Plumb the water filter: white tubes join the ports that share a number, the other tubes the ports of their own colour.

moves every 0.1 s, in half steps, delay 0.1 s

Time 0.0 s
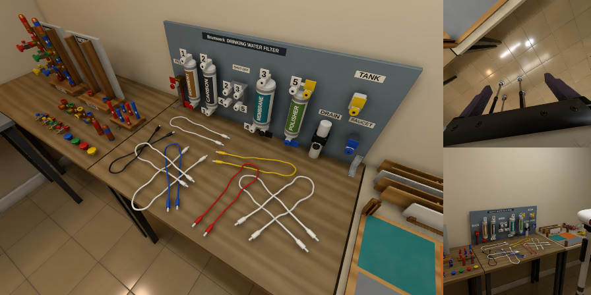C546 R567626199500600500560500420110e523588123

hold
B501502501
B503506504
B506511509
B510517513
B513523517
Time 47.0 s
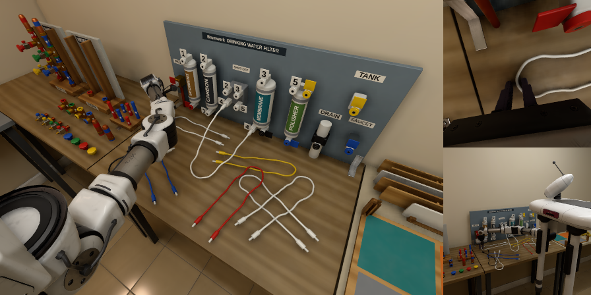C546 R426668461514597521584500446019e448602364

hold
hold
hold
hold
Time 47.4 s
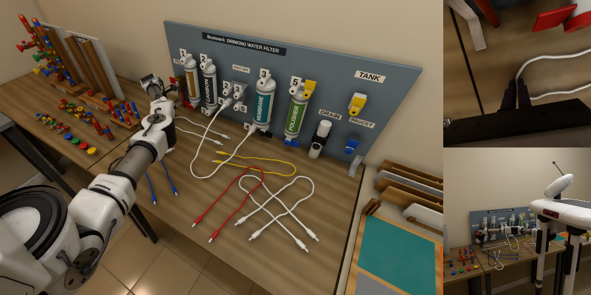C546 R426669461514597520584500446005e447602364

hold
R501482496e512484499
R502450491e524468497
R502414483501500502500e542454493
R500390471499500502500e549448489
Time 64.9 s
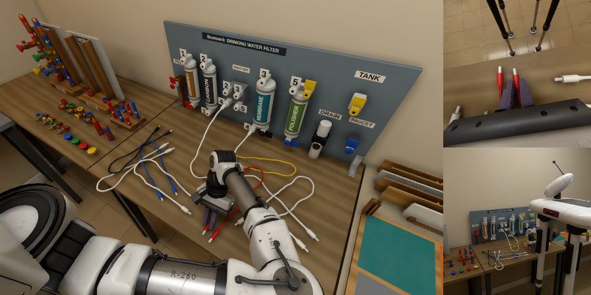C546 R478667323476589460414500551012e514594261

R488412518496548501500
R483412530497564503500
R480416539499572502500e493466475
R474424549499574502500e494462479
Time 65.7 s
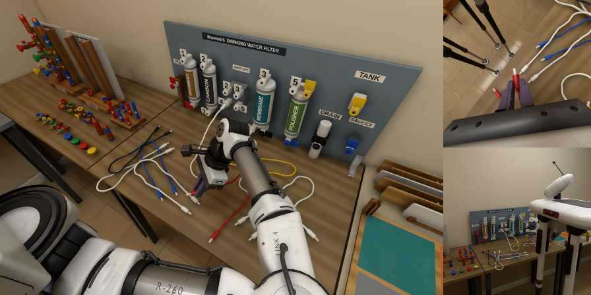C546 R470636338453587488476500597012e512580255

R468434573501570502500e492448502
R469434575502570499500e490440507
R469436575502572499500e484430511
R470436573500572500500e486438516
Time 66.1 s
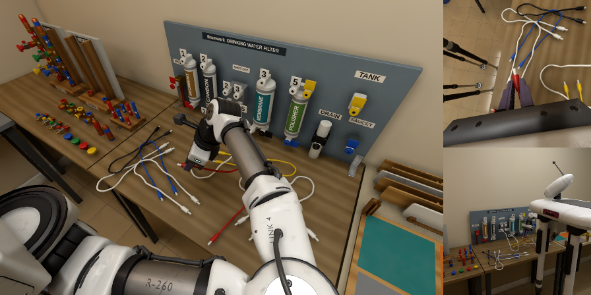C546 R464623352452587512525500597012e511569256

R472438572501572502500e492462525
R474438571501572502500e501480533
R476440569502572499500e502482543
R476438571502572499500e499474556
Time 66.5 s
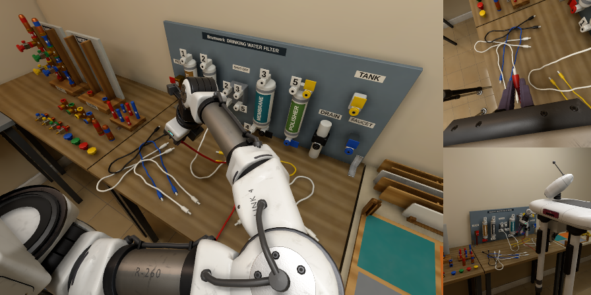C546 R458610366464587533568500573012e509560261

R475438575502570499500e496470576
R475454590502564501500e495478603
R473480605502554501500e495498632
R475518613500544500500e499534648
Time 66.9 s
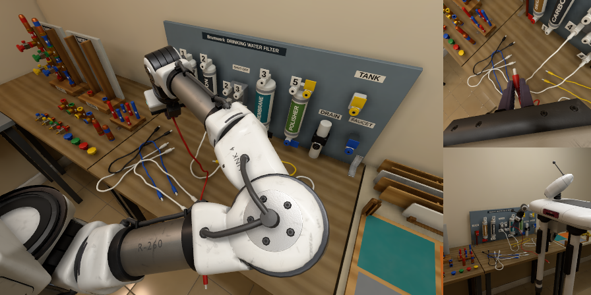C546 R453598382483587547594500535012e508555276

R479552612500538500500e491542641
R486578606500536500500
R490588598500536500500
R491592594498536499500
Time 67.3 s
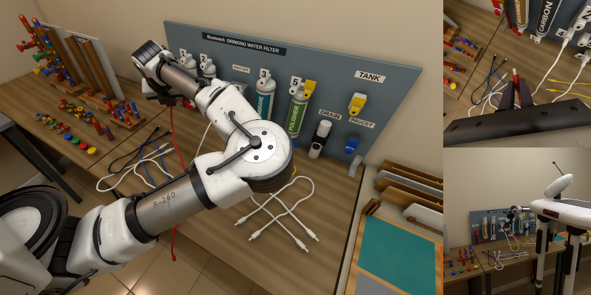C546 R448606404496587550600500507012e507560303

R492594591498536499500
R493596593500536500500e452532603
R493594593500536500500e448540597
R492594591500536500500e440546598
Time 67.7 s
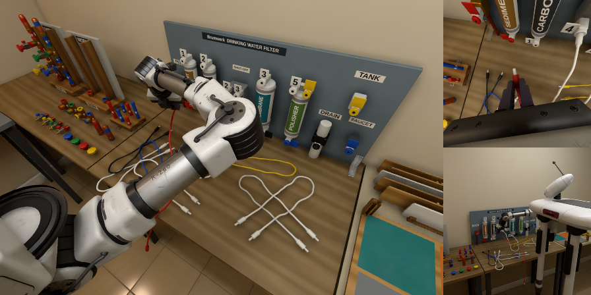C546 R446624423509587548598500482012e498565324

R492596589498536501500e433556595
R492594589498536501500e427558589
R493590587498534501500e421562582
R500574575499528498500
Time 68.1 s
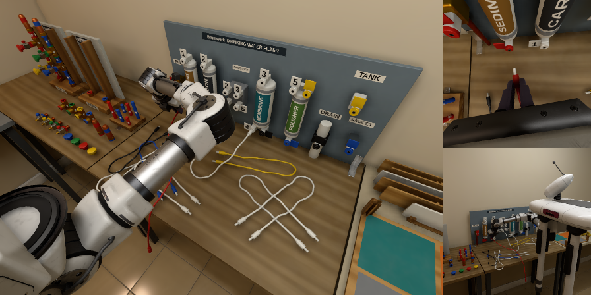C546 R444642441519588544591500459012e485575343

R508550560499518498500
R513526540500510500500
hold
R505504503
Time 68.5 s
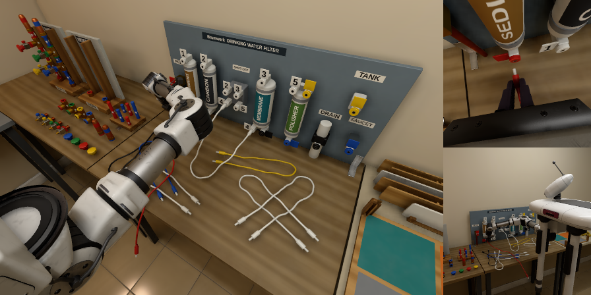C546 R444653454526588540584500446012e473584354

hold
hold
hold
hold
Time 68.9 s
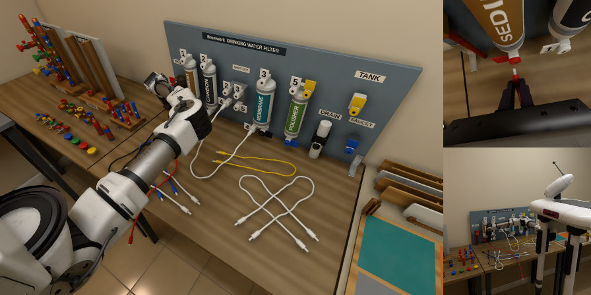C546 R445653455526588540584500446012e473585354

hold
hold
hold
hold
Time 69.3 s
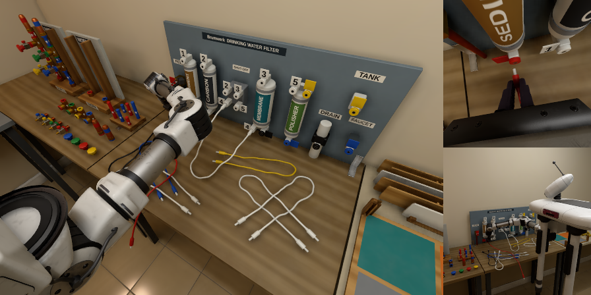C546 R445653455526588540584500446012e473585354

hold
hold
hold
hold
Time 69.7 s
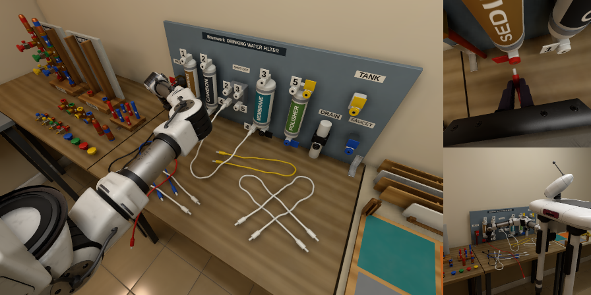C546 R445653455526588540584500446012e473585354

hold
R507502502498500501500
R514504505496500501500
R514502506
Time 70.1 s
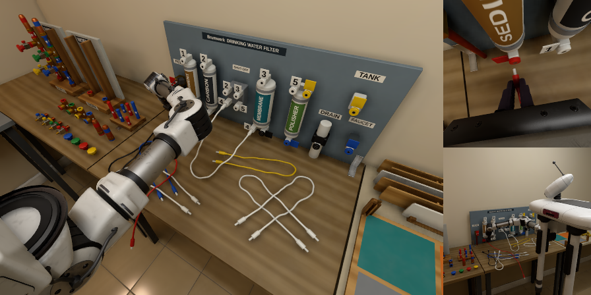C546 R445653455526588539584500446012e473585354

R509500510
R507500510
R507500510
R507500509
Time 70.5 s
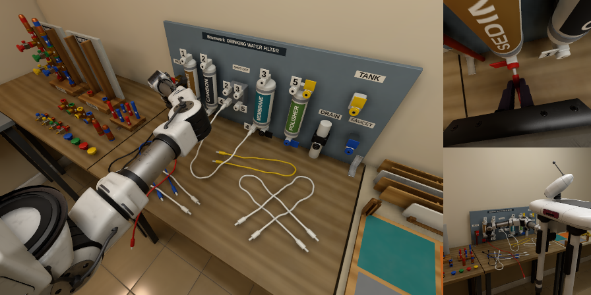C546 R447653457525589538584500446012e472586354

R507500510
hold
R503502503
hold
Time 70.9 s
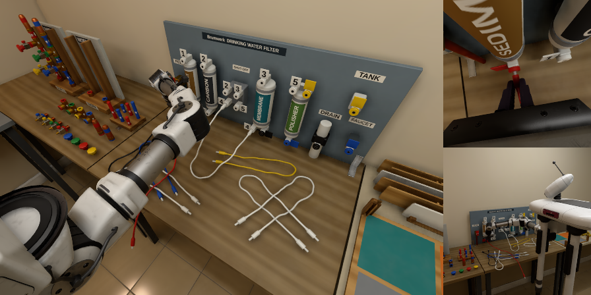C546 R448653458525589538584500446012e472586355

hold
hold
hold
R507500510
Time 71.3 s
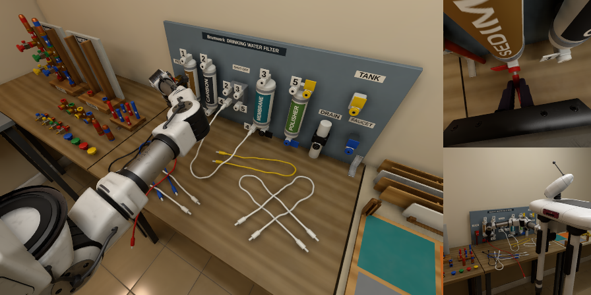C546 R448653458525589538584500446012e472586355

R514500521
R518500528e482500509
R521500530
R521500530
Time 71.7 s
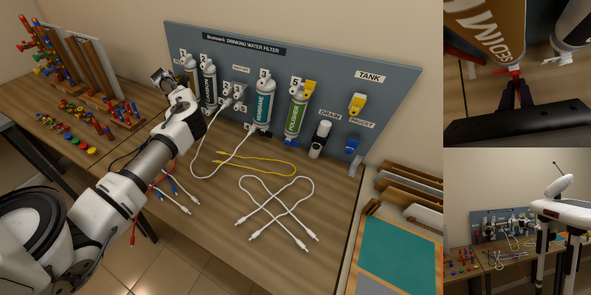C546 R449653460525590537584499446012e470587356

hold
R514500521
R508500512
R504500507
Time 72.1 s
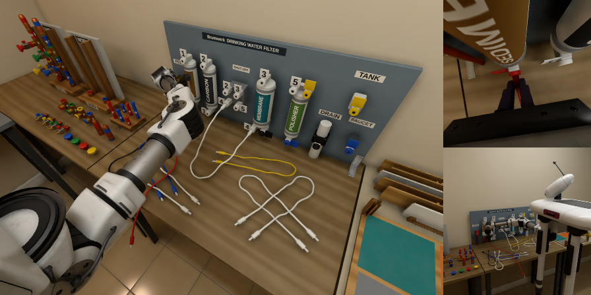C546 R449653460524591535584499446012e468587356

R503500503
R503498503
R503498503
hold
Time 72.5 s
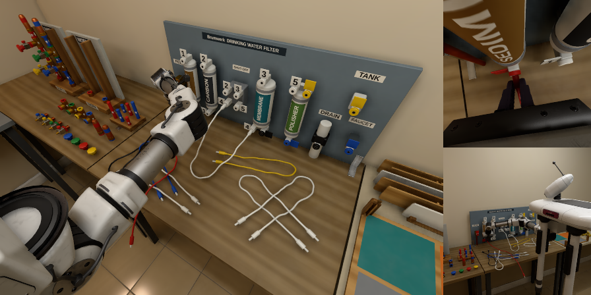C546 R449653460525589537584499446012e470586356

hold
R501498504502500499510
R501498504502500499507
hold
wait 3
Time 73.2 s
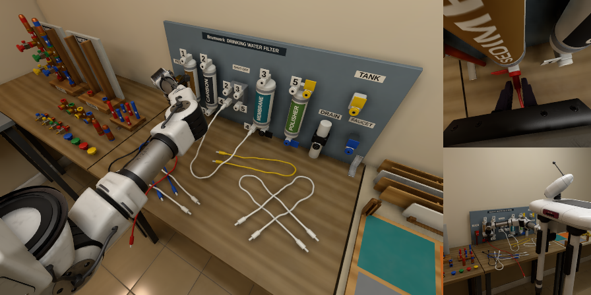C546 R449653460525589538584500446019e470586356

R495488491500492500500
R487466475500482500500
R479452456499464502500
R473454439496442501500e569462448
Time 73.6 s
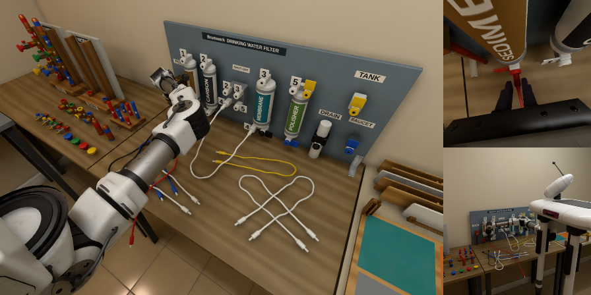C546 R448651458523589539587500450019e473585354

R473466431494428502500
R469476426494422502500
R470486421492420502500
R469492417492420500500e555508443
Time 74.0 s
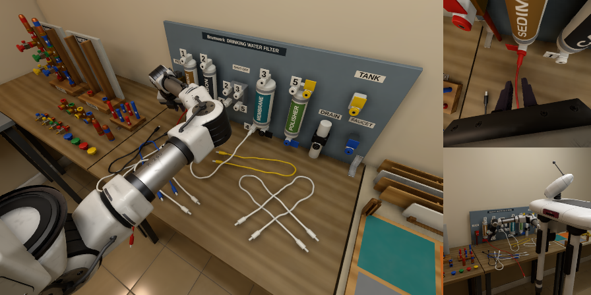C546 R443643445504590543600499493019e487580342

R470496413494420500500e548510447
R469498409494422500500e541512451
R470502407494422500500e535518455
R469504405493422498500e527518463
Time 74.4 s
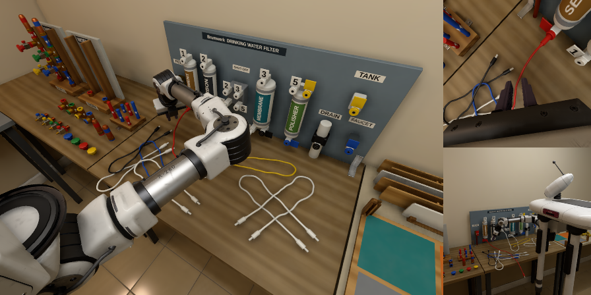C546 R437641428483592536589499545019e497581331

R469506403493422496500e524516466
R470508398495422495500e521518469
R474510397495424495500e516516475
R474510397494424493500e514514477
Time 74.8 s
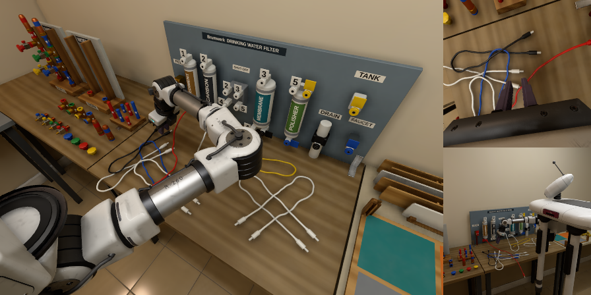C546 R431642408471593520554499584019e502584324

R476510397495424491500e510504483
R476510397497424490500e508502485
R480510398499426488500e507500488
R480510400499426488500e504496493
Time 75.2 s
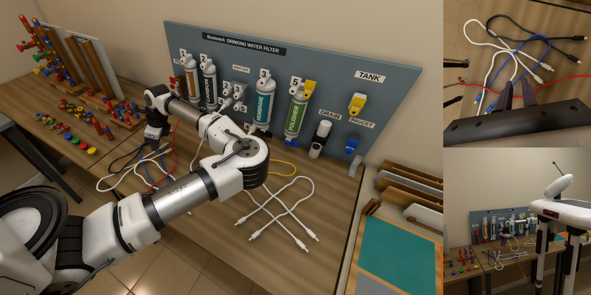C546 R426644388471596502504499600019e505586320

R481512401501426487500e499492498
R484512405503424487500e501492498
R485514409505424488500e501494498
R487516414508424490500e496490501
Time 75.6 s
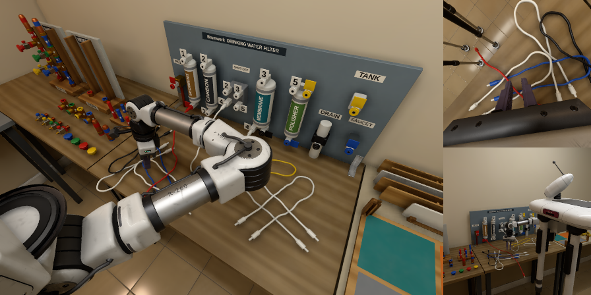C546 R423646368482598491454500589019e506585318

R487518425508424492500
R489522439508426492500
R492522457505436495500
R496520476501450498500
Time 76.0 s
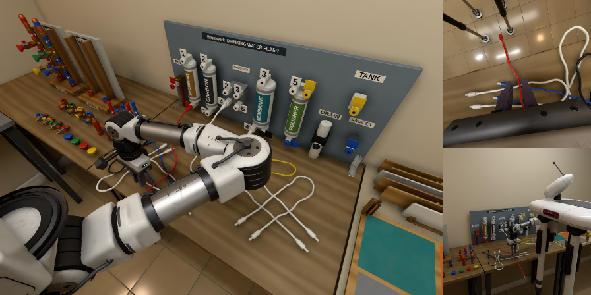C546 R420650352494599490415500553019e505584319

R499514490500468500500
R499508496
hold
R500500500
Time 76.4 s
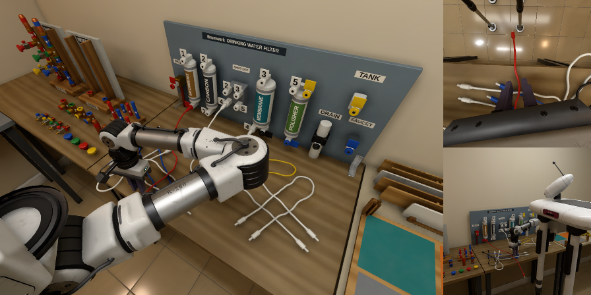C546 R420653349497599490405500530019e505586320

hold
hold
R500518500500488500500
R500536500500478500500e496512509
R502554499500478500500e496520509
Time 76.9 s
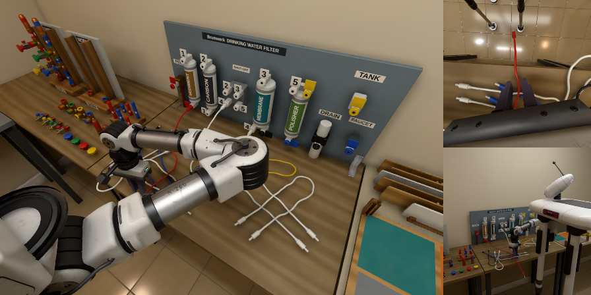C546 R420656349498599490403500526019e505586320

R502558501500486500500
R500556500
R500540500
R500522500502498499500
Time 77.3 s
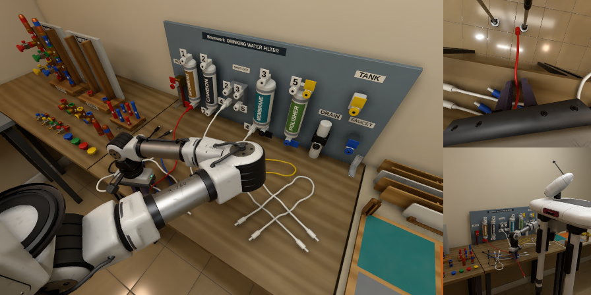C546 R420666349498599490402500517019e504591322

R500508500
hold
hold
R500500500500502500481
hold
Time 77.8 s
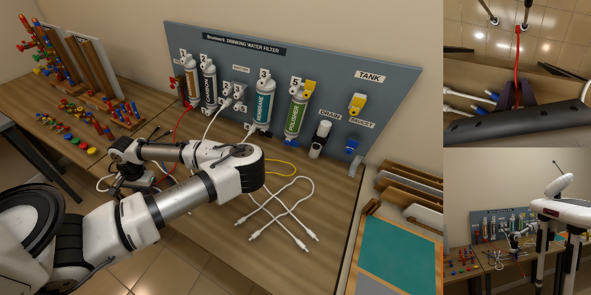C546 R420668349499600490401500517019e504593322

hold
hold
hold
hold
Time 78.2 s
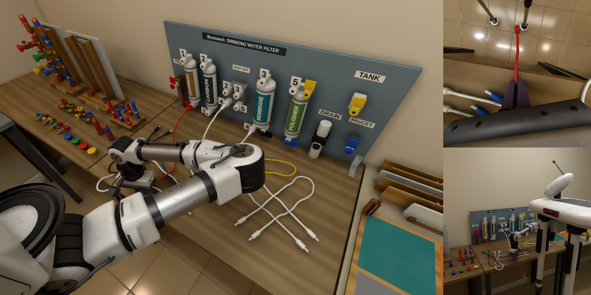C546 R420668349499600490402500517004e504593322

R501484502
R503454503
R509420510500498500500
R517396518e508440483
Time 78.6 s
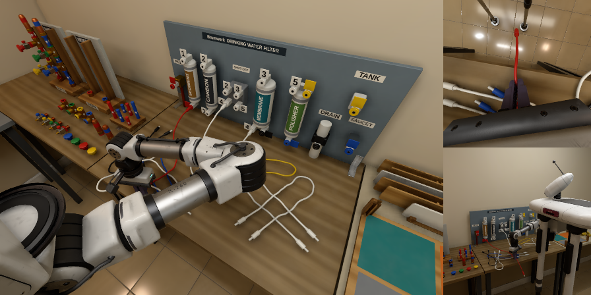C546 R420663350499600491402500517004e504591322

R531388529498492501500e508436477
R547388535498486501500e513444465
R563398534500478500500e516456454
R580408528500470500500e519464443
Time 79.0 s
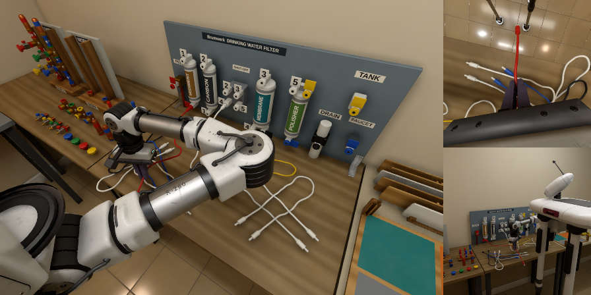C546 R427640355499600490401500510004e506580317

R595428515500462500500
R610450501498460501500
R619480488498458499500e529516409
R621508479499458498500e527528401
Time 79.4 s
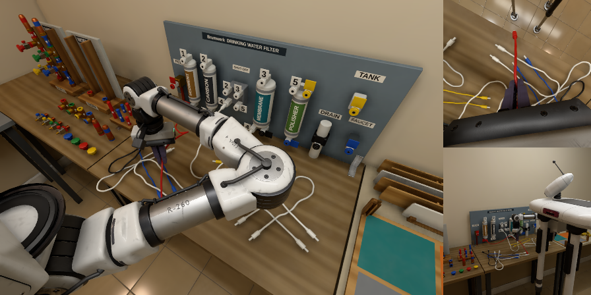C546 R447627358501600490401499485004e511576303

R613538473499460498500e521536403
R600564470500464500500e514548409
R577588479500472500500e507550434
R550606494500482500500
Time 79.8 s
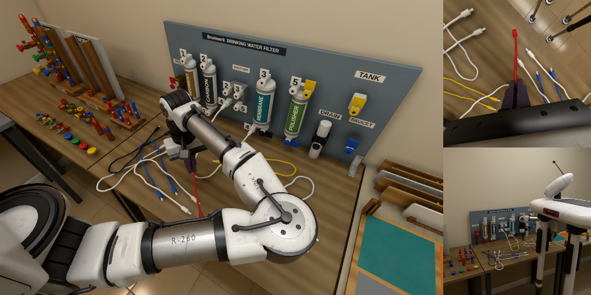C546 R469636353504600491409500460004e515583284

R527616513499490498500
R506614529
R494596537
R487568535
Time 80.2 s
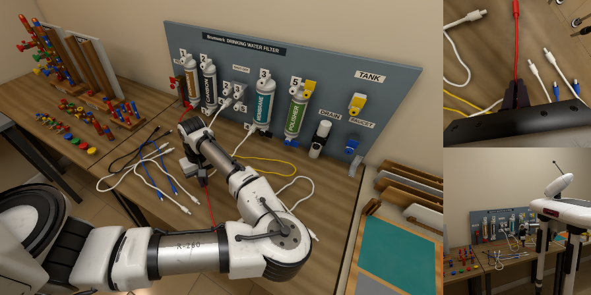C546 R474659356505599490411500454004e515595281

R490538525
R495516512
hold
hold
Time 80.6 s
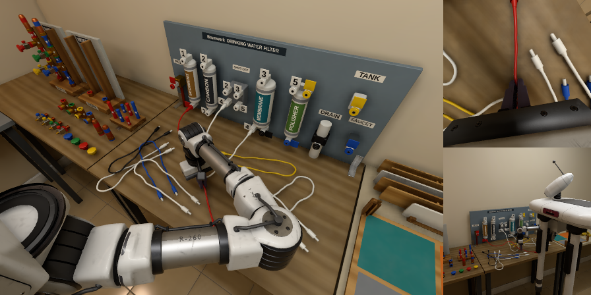C546 R472666360505599491411500454004e514600287

hold
hold
R500500500500500500540
R500500500500500500540
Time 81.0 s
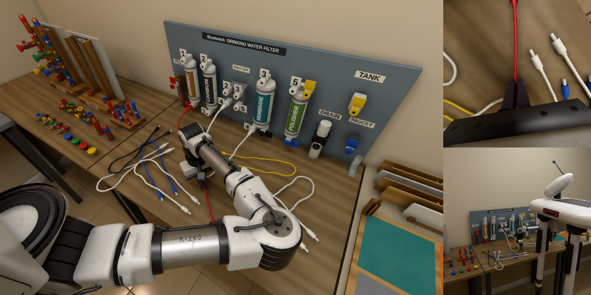C546 R472666360505599491411500454004e515600287

R500500500500500500540
R500500500500500500540
R500500500500500500528
hold
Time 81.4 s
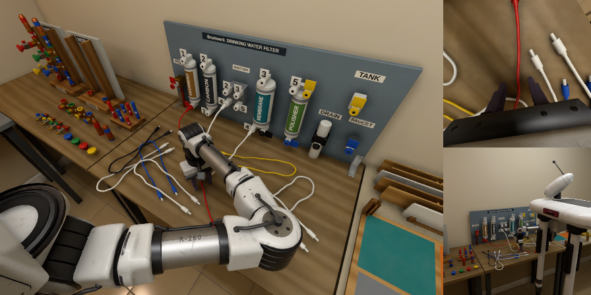C546 R472666360505599491411500454044e515600287

hold
hold
hold
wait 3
R493500498
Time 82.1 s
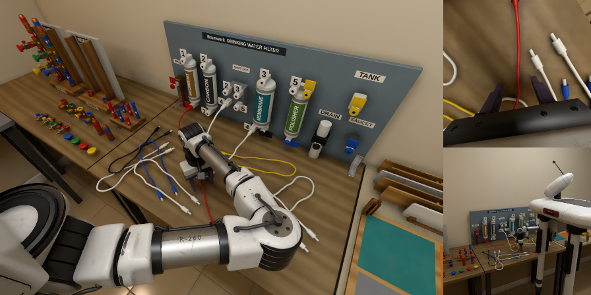C546 R472666360505599491411500454058e515600287

R483500492
R481482491502500501500
R489450497507500504500e504476484
R498414499510500506500
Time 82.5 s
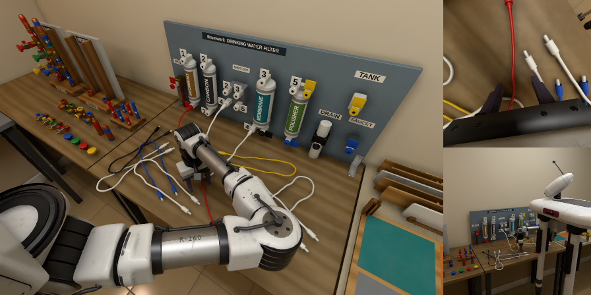C546 R469664359504600492411500454058e514600287

R501392496509502504500
R510414470502508501500
R523466433491516496500
R537510401479522493500e501484427
